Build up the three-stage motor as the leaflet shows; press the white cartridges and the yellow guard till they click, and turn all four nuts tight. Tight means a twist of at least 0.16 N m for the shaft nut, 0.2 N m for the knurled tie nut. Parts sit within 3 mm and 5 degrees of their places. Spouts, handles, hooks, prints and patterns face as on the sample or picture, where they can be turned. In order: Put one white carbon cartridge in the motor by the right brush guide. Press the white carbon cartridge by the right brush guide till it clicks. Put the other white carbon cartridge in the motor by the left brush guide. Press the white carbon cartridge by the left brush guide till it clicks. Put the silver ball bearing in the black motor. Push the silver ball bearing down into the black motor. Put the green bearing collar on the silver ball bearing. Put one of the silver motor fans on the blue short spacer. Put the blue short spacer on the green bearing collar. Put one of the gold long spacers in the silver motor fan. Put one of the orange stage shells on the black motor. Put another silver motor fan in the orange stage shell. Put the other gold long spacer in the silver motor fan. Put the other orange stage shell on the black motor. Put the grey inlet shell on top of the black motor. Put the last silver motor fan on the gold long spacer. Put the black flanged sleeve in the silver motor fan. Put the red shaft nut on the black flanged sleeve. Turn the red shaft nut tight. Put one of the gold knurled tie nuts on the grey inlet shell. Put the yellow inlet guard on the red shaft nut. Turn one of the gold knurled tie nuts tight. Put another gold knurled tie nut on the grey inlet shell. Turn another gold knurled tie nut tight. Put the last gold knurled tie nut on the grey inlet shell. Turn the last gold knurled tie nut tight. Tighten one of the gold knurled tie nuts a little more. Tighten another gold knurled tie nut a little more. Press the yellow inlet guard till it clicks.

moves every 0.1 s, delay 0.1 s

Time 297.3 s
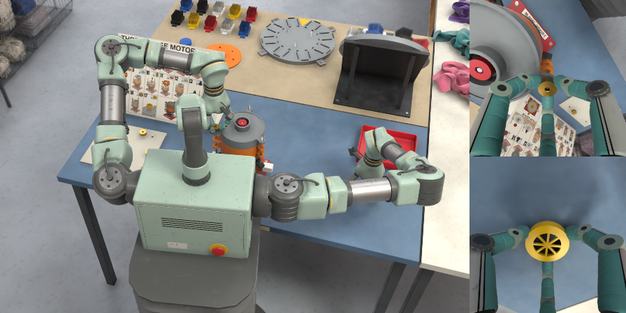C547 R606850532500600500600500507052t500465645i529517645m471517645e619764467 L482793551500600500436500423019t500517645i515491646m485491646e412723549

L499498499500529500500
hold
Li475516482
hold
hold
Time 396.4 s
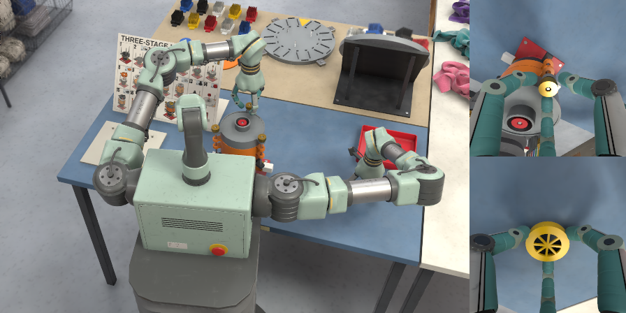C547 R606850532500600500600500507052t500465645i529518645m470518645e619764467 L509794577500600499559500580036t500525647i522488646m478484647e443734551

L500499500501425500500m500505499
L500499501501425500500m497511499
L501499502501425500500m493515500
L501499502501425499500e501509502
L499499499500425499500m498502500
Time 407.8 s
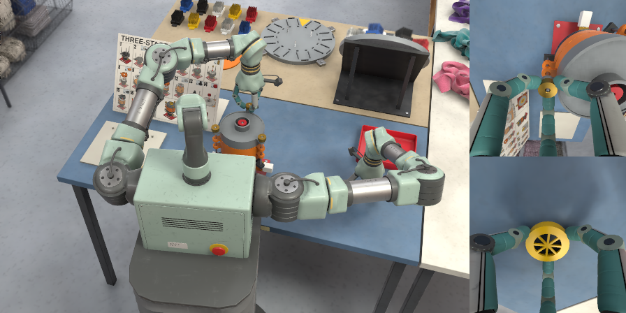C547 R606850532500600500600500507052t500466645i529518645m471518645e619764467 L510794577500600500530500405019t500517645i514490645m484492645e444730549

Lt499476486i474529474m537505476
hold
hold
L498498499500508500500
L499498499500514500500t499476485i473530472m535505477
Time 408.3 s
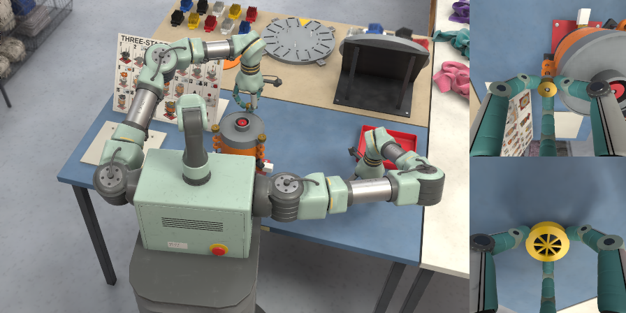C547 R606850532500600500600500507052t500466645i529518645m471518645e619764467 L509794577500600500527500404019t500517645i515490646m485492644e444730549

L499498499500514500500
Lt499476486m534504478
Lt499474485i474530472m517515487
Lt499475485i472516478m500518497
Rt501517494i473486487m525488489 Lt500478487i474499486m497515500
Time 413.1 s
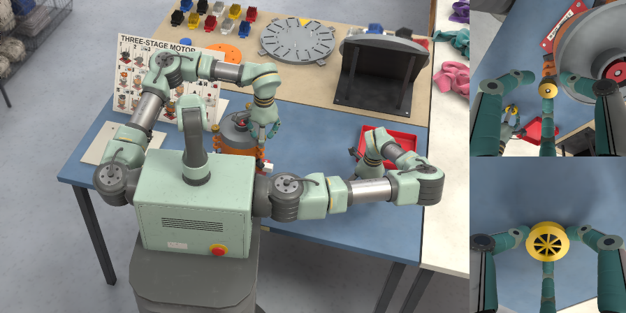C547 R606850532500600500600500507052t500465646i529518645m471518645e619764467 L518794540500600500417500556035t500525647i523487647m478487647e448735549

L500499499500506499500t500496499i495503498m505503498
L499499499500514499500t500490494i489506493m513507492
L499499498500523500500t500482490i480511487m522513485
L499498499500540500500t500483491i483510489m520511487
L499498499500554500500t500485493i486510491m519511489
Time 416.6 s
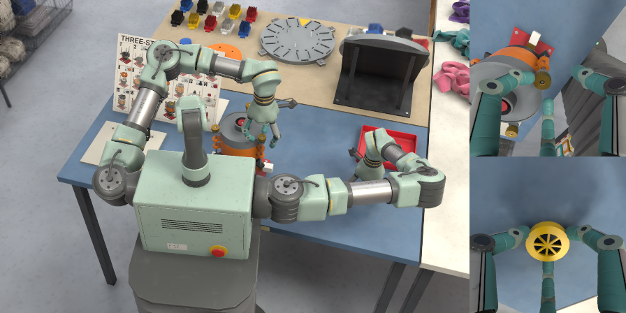C547 R606849531500600501600500507052t500465646i529518645m471518645e619764466 L518790538500600500567500425054t500546648i525486646m474485646e448724545

Lt500484498
L500498500t500491499
hold
hold
hold
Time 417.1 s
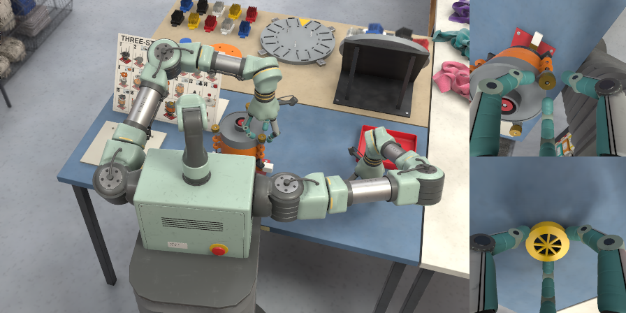C547 R606850532500600500600500507052t500465646i529518645m471518645e619764467 L519789540500600500567500426043t500529647i525486646m475485646e449723545

hold
L499500500500498500500t500497499i497502499m503502499
L499500500500495500500t500486495i484509493m516510493
L499501500500489500500t500496499i496502499m504503499
L498502500500481500500t500487495i484509493m516509493
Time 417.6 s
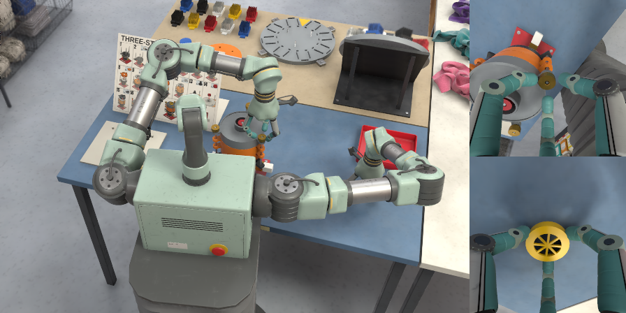C547 R606850532500600500600500507052t500465646i529518645m471518645e619765467 L519789540500600500569500427026t500522644i517490643m482490643e449723545

L498504499501467500500t500506503i507496504m494496504
L498507499501454500500
L499508499501445499500e502512505
L499508499500445499500t500503501
L499505499500459499500
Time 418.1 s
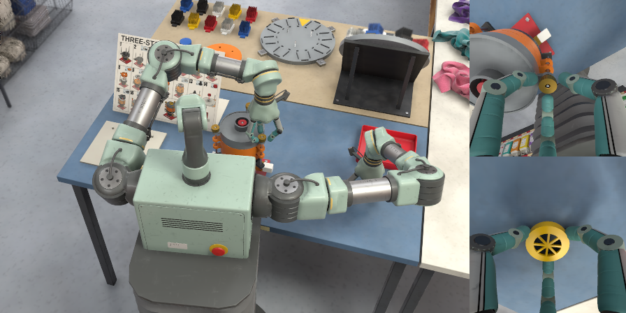C547 R606850532500600500600500507052t500465646i529518645m471518645e619764467 L519792540500600500596500473034t500526647i522488646m479488646e449725545

hold
hold
hold
hold
hold
L498499499500501500500t500492500i493504500m507504500
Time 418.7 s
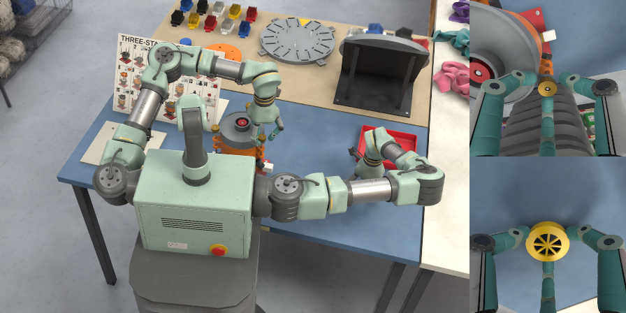C547 R606850532500600500600500507052t500465646i529518645m471518645e619764467 L519793540500600500600500500036t500526646i522487646m478487647e448727547

L498499499500502500500t500497499i496502499m504502499
L498499499500503500500t500488496i485509493m516509493
L499499499500504500500t500496500i496502500m504503500
L499499499500506500500t500500501i502499501m498499501
L499498499500509500500t500493497i489506495m511507494
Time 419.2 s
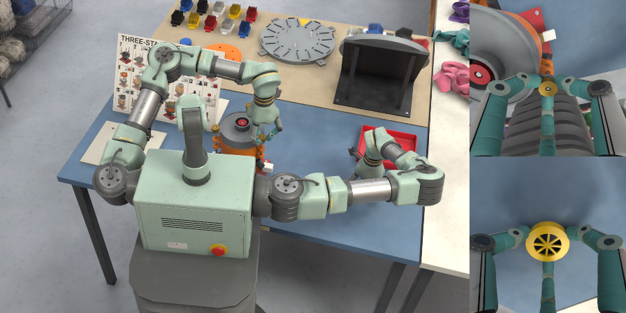C547 R606850532500600500600500507052t500465646i529518645m471518645e619764467 L518793540500600500600500497022t500519646i516490646m484490646e448727547

L499499499500512500500t500482489i476514483m525515482
L499499499500514500500t500474484i468519474m533519473
L499499499500516500500t500476485i470518476m532517475
L499498498500516500500
L499498498500513500500i472519478
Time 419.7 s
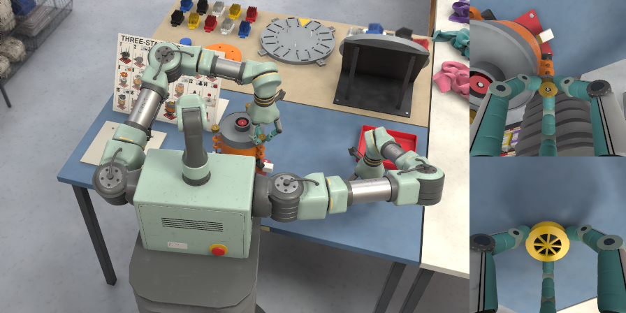C547 R606850532500600500600500507052t500465646i529518645m471518645e619764467 L519794540500600500598500479019t500517645i513490644m484493645e449727546

Lt500477486m534515475
Li473521477m534514475
hold
hold
L498498498500507500500
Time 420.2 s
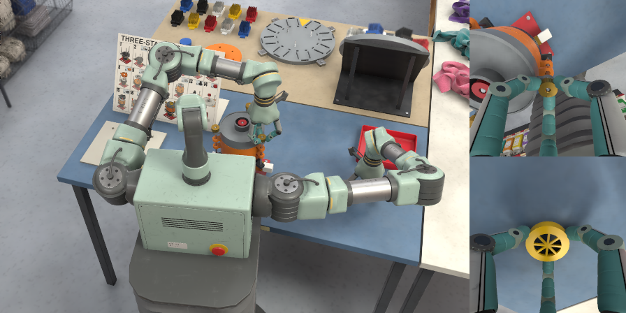C547 R606850532500600500600500507052t500465646i529518645m471518645e619764467 L519794540500600500596500471019t500517644i513490644m484493645e449727546

L498498498500513500500i474522477m535513475
L498498498500513500500
hold
hold
hold
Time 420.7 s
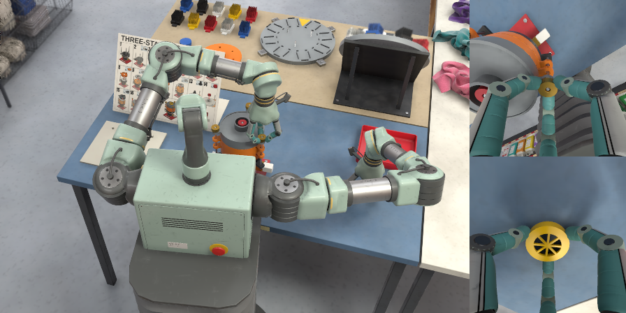C547 R606850532500600500600500507052t500465646i529518645m471518645e619764467 L519794540500600500592500460018t500517644i514490644m484492645e449726546

hold
L499498498500507500500
L499498498500513500500
L499498498500513499500
hold
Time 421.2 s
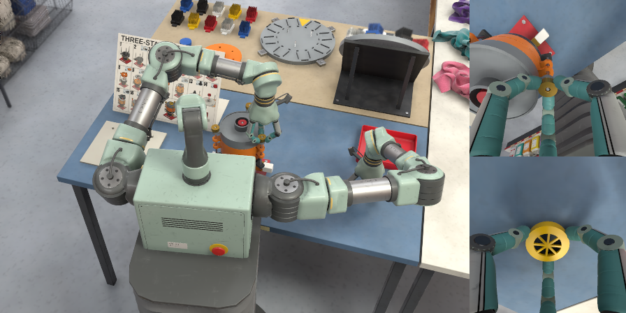C547 R606850532500600500600500507052t500465646i529518645m471518645e619764467 L519794540499600500588500453018t500517644i514490644m484492645e449726546

Li473522477m535513475
hold
hold
L498498499501507500500
L498498499501513500500
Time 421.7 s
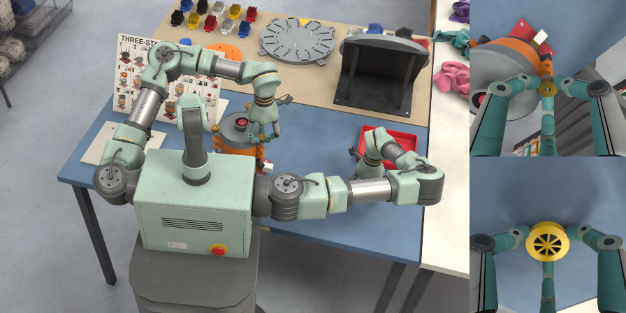C547 R606850532500600500600500507052t500465646i529518645m471518645e619764467 L519794540500600500586500449019t500517644i514491644m485492645e448726546

L498498499500513500500
L499498499500509500500
hold
hold
Li473522477m535512475
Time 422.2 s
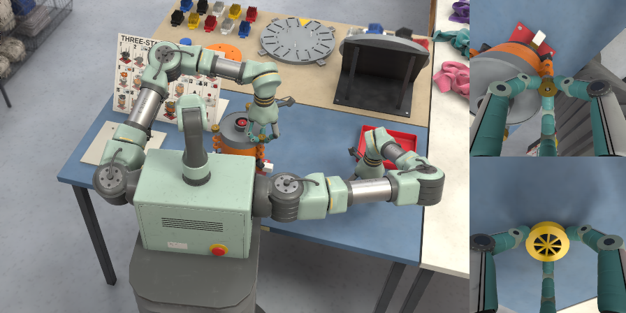C547 R606850532500600500600500507052t500465646i529518645m471518645e619764467 L519794540500600500579500439018t500517644i514491644m485492645e449726546

hold
L499498499500504500500
L499498499500510500500
L499498499500513500500
hold
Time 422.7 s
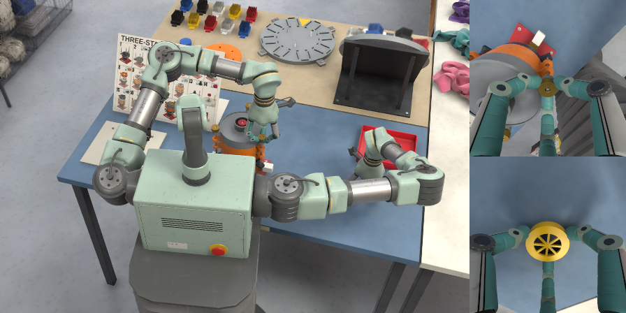C547 R606850532500600500600500507052t500465646i529518645m471518645e619764467 L519794540500600500576500434019t500517644i515491645m485491645e449726546

hold
hold
hold
L498498499500508500500
L498498499500514500500
L498498499500514500500
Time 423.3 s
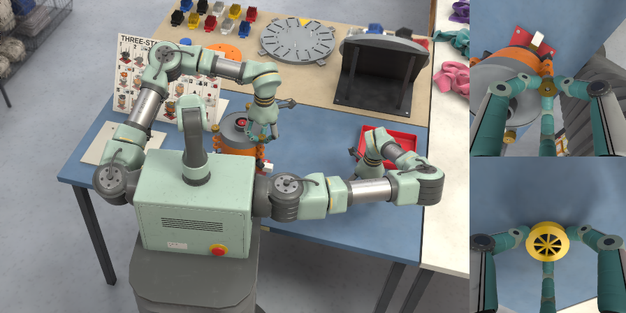C547 R606850532500600500600500507052t500465646i529518645m471518645e619764467 L519794540500600500571500429019t500517644i515491645m485491645e449726546

hold
hold
hold
hold
L499498499500507500500
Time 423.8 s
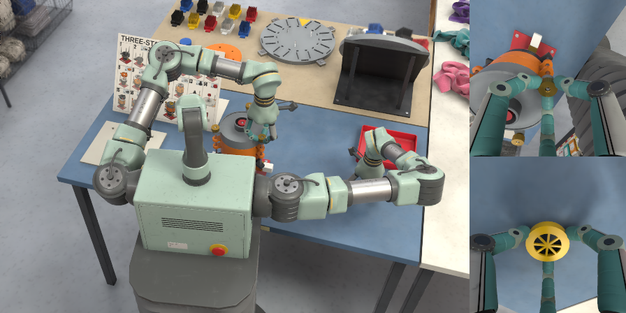C547 R606850532500600500600500507052t500465646i529518645m471518645e619764467 L518794540500600500562500421018t500517644i515491645m485491645e449726546

L499498499500513500500
L499498499500513500500
hold
hold
hold
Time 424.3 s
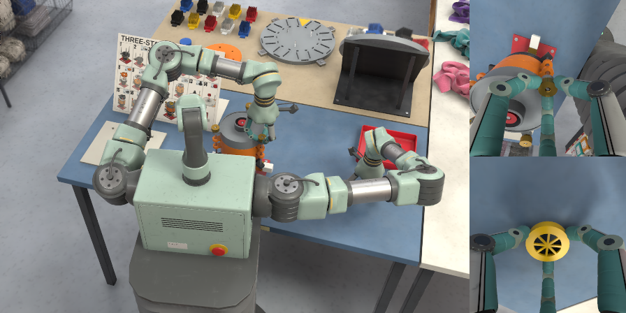C547 R606850532500600500600500507052t500465646i529518645m471518645e619764467 L519794540500600500552500415019t500517644i515491645m485491645e449725546

hold
L498498499500508499500
L498498499500514499500
L498498499500514500500
hold
hold
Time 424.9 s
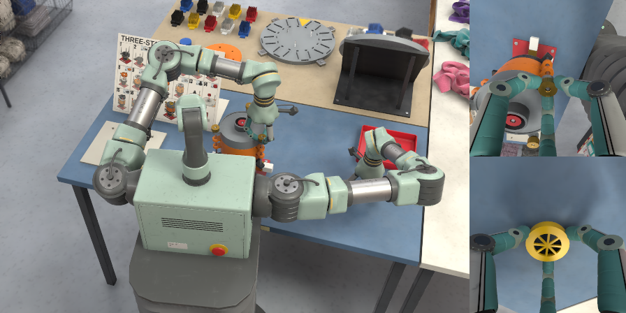C547 R606850532500600500600500507052t500465646i529518645m471518645e619764467 L519794540500600500542500409019t500517644i515491645m485491645e449725546

hold
hold
L499498499500508499500
L499498499500513499500
L499498499500513500500t499478487i472521476m535512475
hold
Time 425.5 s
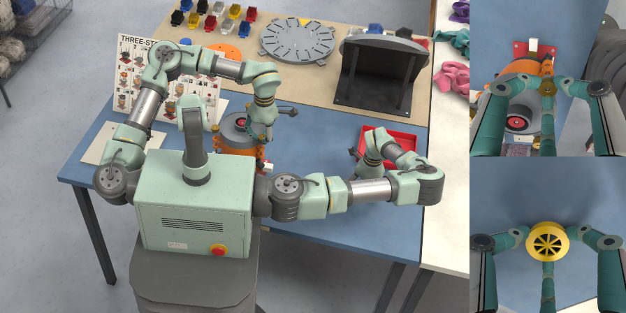C547 R606850532500600500600500507052t500465646i529518645m471518645e619764467 L519794540500600500534500406019t500517644i514491645m485491645e449725546

L499498499500504500500
hold
hold
hold
L498498499500508500500
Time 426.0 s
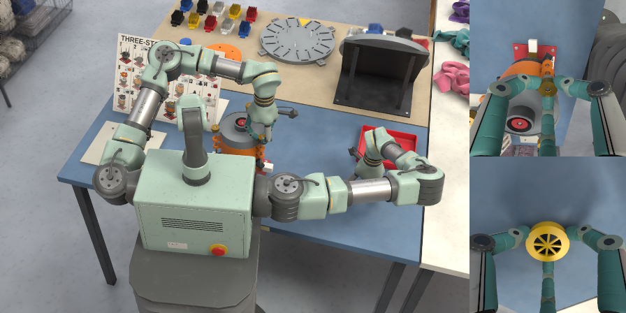C547 R606850532500600500600500507052t500465646i529518645m471518645e619764467 L519794540500600500530500405019t500517644i514490645m485491645e449725546

L498498499500513500500
L498498499500513500500
hold
L498498499501504500500t499478487i473523477m536510475
hold
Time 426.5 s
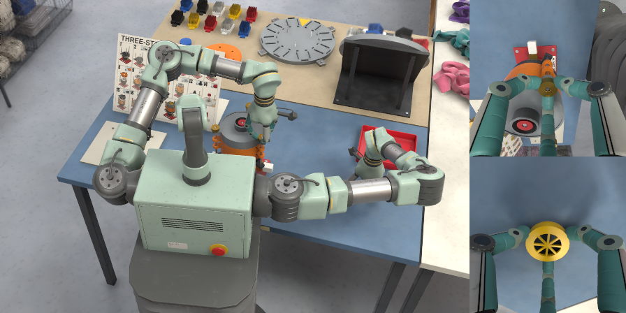C547 R606850532500600500600500507052t500465646i529518645m471518645e619764467 L519794540500600500519500402019t500517644i514490645m485492645e449725546

hold
L499498499500501500500
hold
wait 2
L498498499500508500500
L498498499500514500500t499478487i473523476m536510474
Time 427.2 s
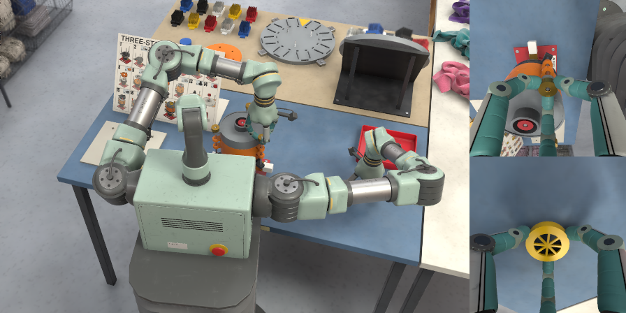C547 R606850532500600500600500507052t500465646i529518645m471518645e619764467 L519794540500600500517500401019t500517644i514490645m485491645e449725545

L498498499500514500500
hold
hold
hold
hold
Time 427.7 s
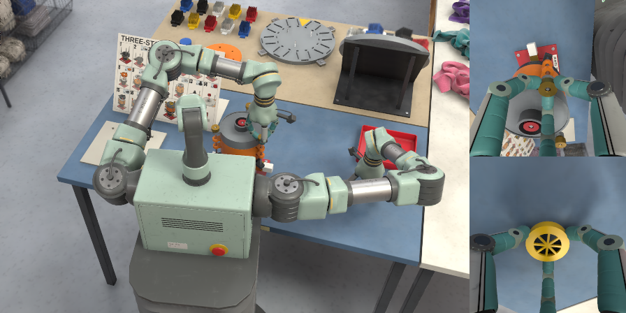C547 R606850532500600500600500507052t500465646i529518645m471518645e619764467 L519794540500600500506500400019t500517644i514490645m485491645e449725545

L499498499500508500500t499478487i474524476
L499498499500513500500t499478487
L499498499500514500500t499478487
Lt499478487m536509474
Lt499478487
Lt499478487
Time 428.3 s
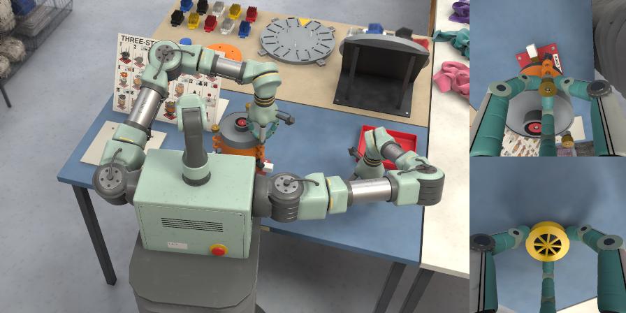C547 R606850532500600500600500507052t500465646i529518645m471518645e619764467 L519794540500600500495500400019t500517644i514491645m485491645e449725545

Lt499478487m537509474
Lt499478487
L498498499500500500500t499488494i485512490m520507489
L498498499500498500500t500499500i499500500m501500500
L498498499500485500500t500501500i501500500m499499500
L498498499500465500500t500502500i502499500m498498500
L498499499500445499500t500503499i503499499m499498499
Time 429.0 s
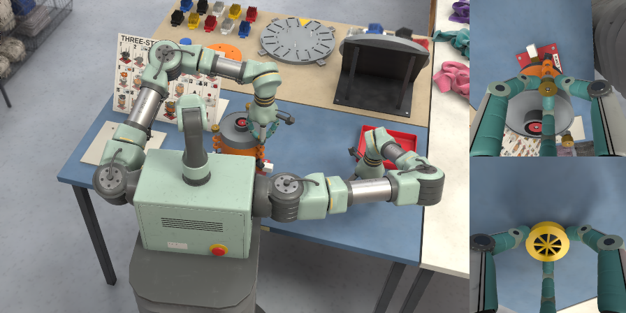C547 R606850532500600500600500507052t500465646i529518645m471518645e619764467 L519793540500600500502500400023t500519645i516489645m483491646e449724545

L499499499500434499500i502499500e501507503
L499499499500430499500i501499500m499499500
L499499498500428500500i502499500m498499500
L499498498500428500500t500502501i503499501m497498501
L499499498500428500500t500503502i503499501m497498501
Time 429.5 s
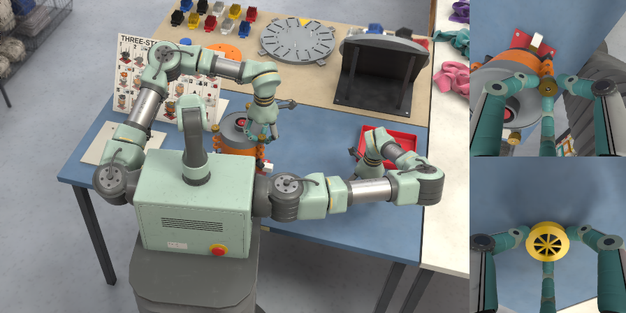C547 R606850532500600500600500507052t500465646i529518645m471518645e619764467 L519793540500600500574500432027t500522644i518488645m481489645e448726546

L499499499500440500500t500503502i503499501
L498499499500461500500t500502501m498499501
hold
Li501500501
Lt500501500
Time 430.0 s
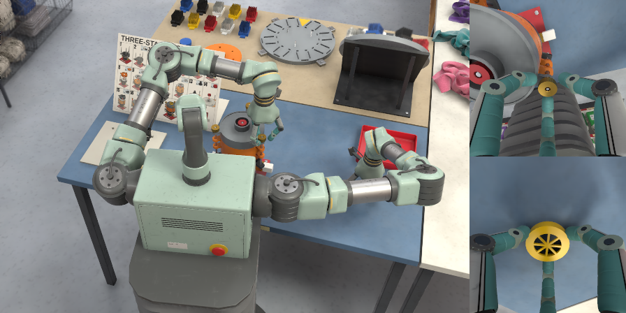C547 R606850532500600500600500507052t500465646i529518645m471518645e619764467 L518793540500600500600500499034t500525646i522487646m478487646e448727546

hold
Lt500497500i497502500m503502500
L499499499501501500500t500489500i491506500m509505500
L499499499501502500500t500493498i490506496m509505497
L499499499500503500500t500499500i498501500m502501500
L499499499500504500500t500497499i496502498m504502498
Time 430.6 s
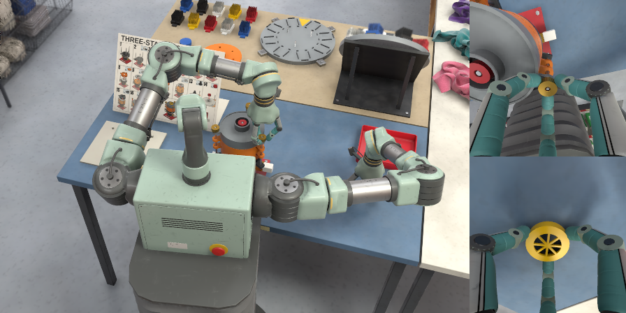C547 R606850532500600500600500507052t500465646i529518645m471518645e619764467 L518793540500600500600500499022t500519646i516491646m483491646e448727546

L499498499500506500500t500485494i482510491m517510491
L499498499500509500500t500475487i470518479m530517480
L499498499500512500500t500472483i466520472m534519473
L498498499500514500500i468520473
L498498498500516500500i469521474
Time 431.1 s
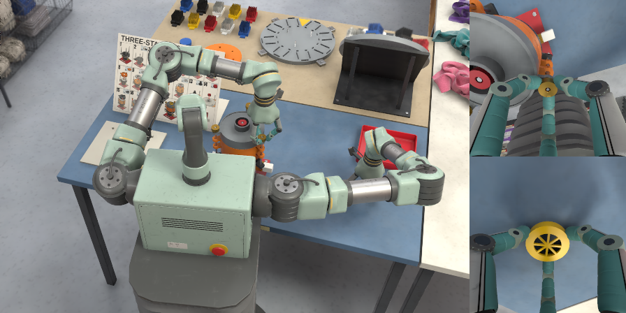C547 R606850532500600500600500507052t500465646i529518645m471518645e619764467 L519794540500600500599500488019t500517645i513490645m483493646e449727546

L498498498500517500500m535516474
L498498498500513500500
Li472524475m537514474
hold
Li472526475m537512474
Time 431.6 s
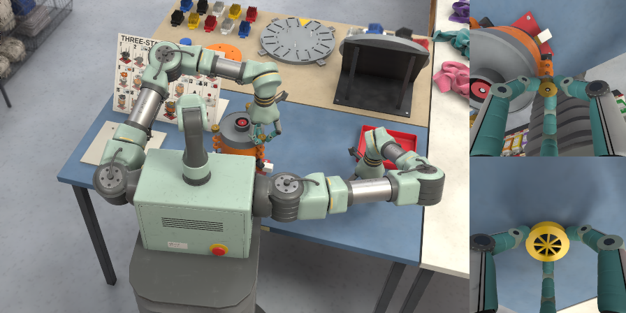C547 R606850532500600500600500507052t500465646i529518645m471518645e619764467 L519794540500600500596500471019t500517645i512488645m483495645e449726546

hold
Li472527474m536511475
L499498499500504500500t500468479i466529465m541514467
L499498499500510500500t500467477i465530462m542514464
L499498499500513500500
Li466531462m543513464
L498498499500506500500i467533462
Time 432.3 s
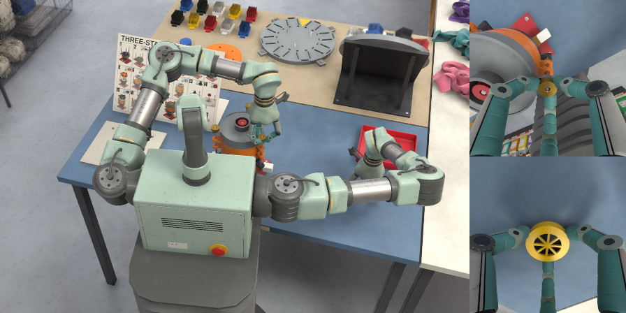C547 R606850532500600500600500507052t500465646i529518645m471518645e619764467 L519794540500600500593500464018t500517645i512487646m484496645e449726546

hold
hold
Lt499468477i467534461m544510464
L499498500500502499500
L499498500500507499500t499468478i468535462
L499498500500513500500
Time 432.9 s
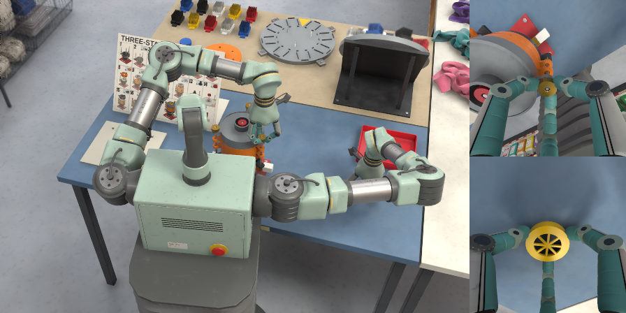C547 R606850532500600500600500507052t500465646i529518645m471518645e619764467 L519794540500600500591500460018t500516645i512487646m484496645e449726546

L499498500500513500500t499468478i468536462m544509465
hold
Lt499468478i469537461m545507465
Lt499468478i469538461
Lt499468477m545506465
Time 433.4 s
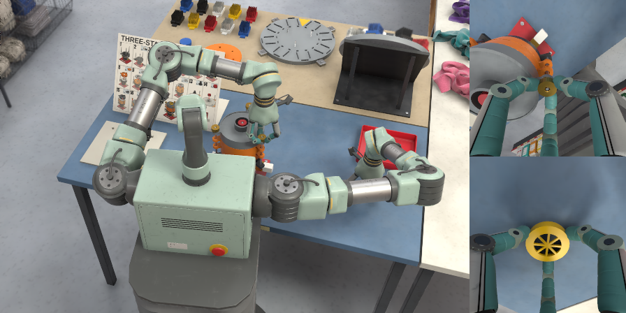C547 R606850532500600500600500507052t500465646i529518645m471518645e619764467 L518794540500600500586500450018t500517645i512487646m484496645e449726546

Lt499467477m543510465
L499498499500505500500t499468479i472537464m536515470
L494498497500511501500t500472482i469502479m501519496
Rt501517494m523489491 L493497499500513500500t500476486i471498484m496516501
L492497501500510500500t500480488i473494488m495512503
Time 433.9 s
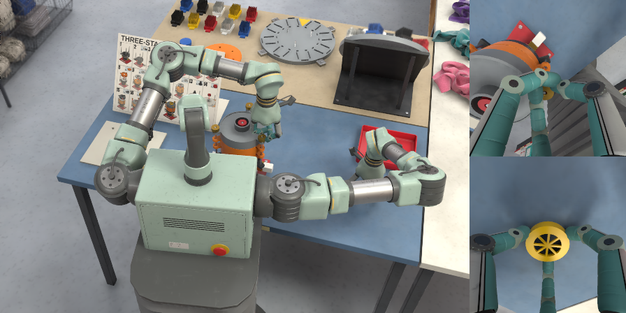C547 R607850532500600500600500507052t500465646i529518645m471518645e619764467 L520794540500600500584500445016t500510642i510516636m518495626e449726546

Lt500506504i504481509m474493516
Lt500507503m476492514
Lm477492513
Rt501517494i474485488m524489491 Lt500502499m478491512
Lt500497498i498492501m476491513
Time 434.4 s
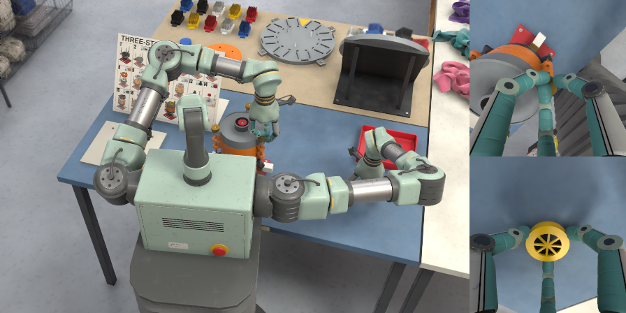C547 R606850532500600500600500507052t500466645i529518645m471518645e619764468 L519792541501600501579500438009t500518647i516501646m504499637e448725546

Lt500493495i497495500m473490513
L499499498500500500500t500491494i496495499m471488513
Li496495499m468488514
Lt500492496i496497499m466487514
Rt501517494i475486489 Li499500500m466488512
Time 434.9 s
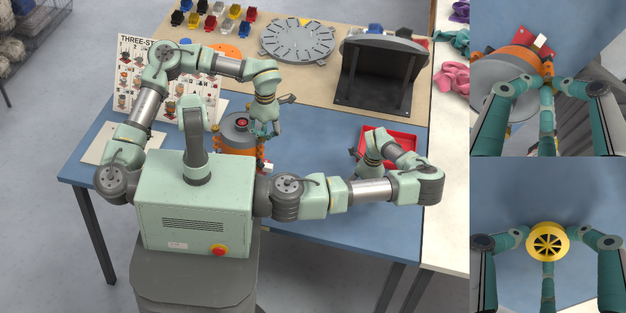C547 R606850532500600500600500507052t500466645i529518645m470518645e619764467 L520791541502600501579499438007t500514643i513491647m497496641e448724545

Lt500500502i501502500m467487511
Lt500514504i510498500m459482507
L497506497499499501500t500519504i513495500m453478504
L497507497t500516503m452477502
Lm455477501
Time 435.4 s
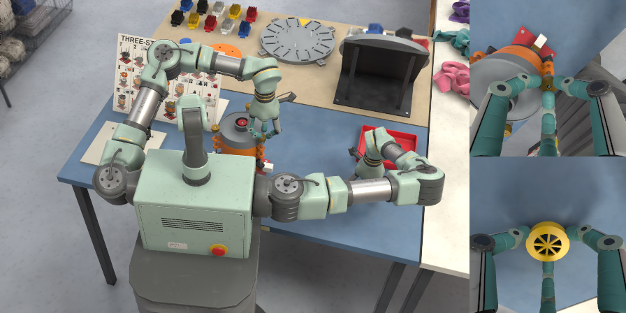C547 R606850532500600500600500507052t500466645i529518645m471518645e619764467 L520790541502600501579499438025t500521645i518489646m483492645e448724545

L497499499m500498499
L497485499m524509499
R499498499 L493476500500493500500m529513499
L485475502500474500500m519509498
L477481505500452500500
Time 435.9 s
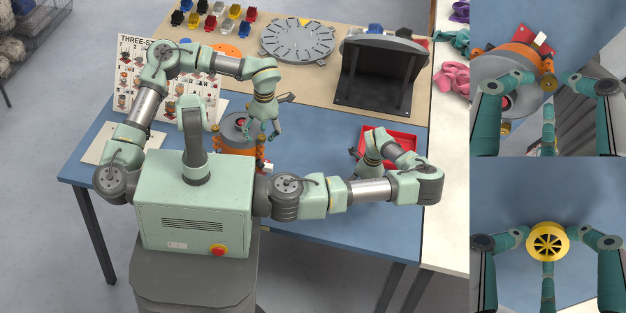C547 R606850532500600500600500507052t500466645i529518645m470518645e619764467 L519789541501600500580500440049t500529647i525486647m465481648e448723545

L472489506500435500500m504502499
L470495507499427500500
L470498507499424500500
L470499506499423500500m501500500
L470499506500423500500
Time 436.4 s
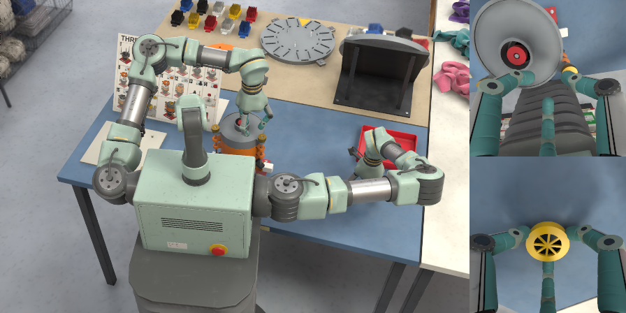C547 R606850532500600500600500507052t500466645i529518645m470518645e619764467 L509784544501600500599499517042t500529647i525486647m474486646e438720546

L469499506500423500500
L469499507500423500500
L469500507500422501500
L469500507500422501500e474509506
L470500507500422501500e474510506
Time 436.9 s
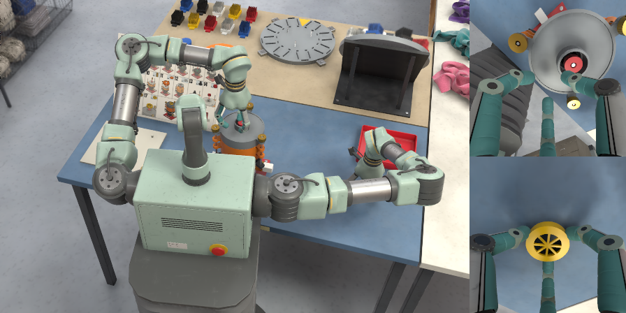C547 R606850532500600500600500507052t500466645i529518645m470518645e619764467 L497785547500600500532500595042t500529647i525486647m475486646e426721548

L470500506500423500500e473510505
L470501506500425500500
L472503506500430501500
L476507505500442501500
L485514503500463501500
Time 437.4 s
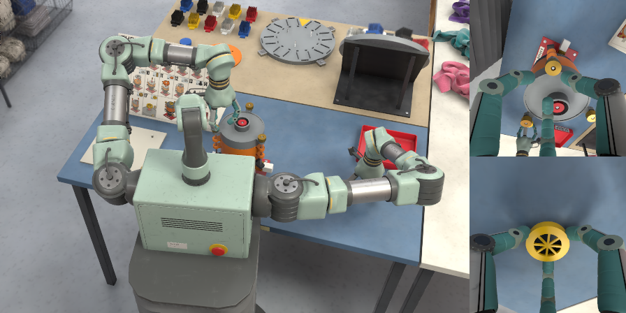C547 R606850532500600500600500507052t500466645i529518645m470518645e619764467 L485785549500600500433500574042t500529647i525486647m475486646e415724550

L492521500500482500500
L497523499
L499520499
L499513499
hold
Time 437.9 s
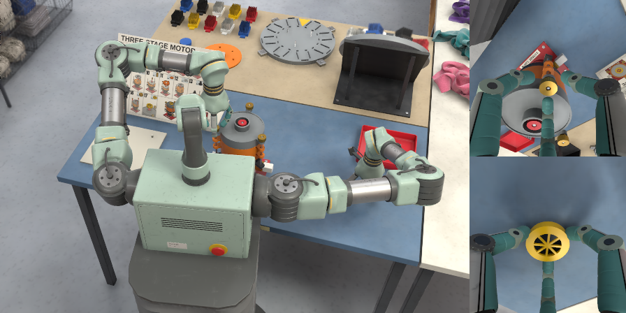C547 R606850532500600500600500507052t500466645i529518645m470518645e619764467 L481793550499600499413500549042t500529647i525486647m475486646e411730552

hold
hold
L499498499500500500500t500499500i499501500
L500496500t500494498i493504497m506503498
Lt500488496i485509494m514508495
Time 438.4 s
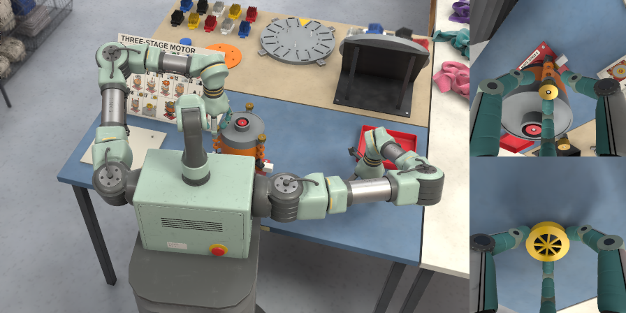C547 R606850532500600500600500507052t500466645i529518645m470518645e619764467 L481794550500600500413500549041t500528647i524486646m475486646e411731552

Lt500483493i479512490m521512490
Lt500504501i505497502m497498502
Lt500509503i509494504m493495503
Lt500510504i511493505m491494504
Lt500504502i505497502m495497502
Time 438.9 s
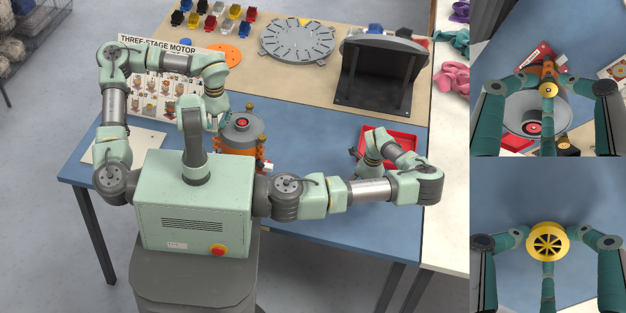C547 R606850532500600500600500507052t500466645i529518645m470518645e619764467 L482794551499600499413500549034t500526646i521488646m479488646e412731552

Lt500492500i493504500m507504500
L499499499501501499500t500487499i488507499m511507499
L499499499501503499500t500494499i496503499m504503499
L498499499500505500500t500495498i492505496m508505496
L498499499500510500500t500489494i486508491m517510490
